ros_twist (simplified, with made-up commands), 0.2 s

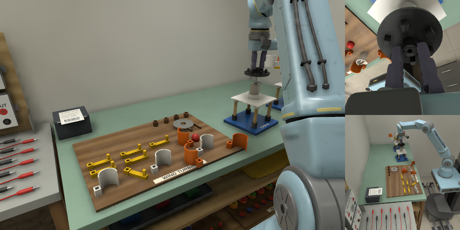R 525 -353 233, 0 0 -100, -37 -93 0, 19. Base. Camera -38 291 417, 80 -43 -42, -48 -87 -3

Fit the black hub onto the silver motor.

twist: {linear: {x: 0.000, y: 0.000, z: -0.009}, angular: {x: 0.00, y: 0.00, z: 0.00}}
gripper: {position: 0.010}
cmd_vel: {linear: {x: 0.000, y: 0.000}, angular: {z: 0.00}}
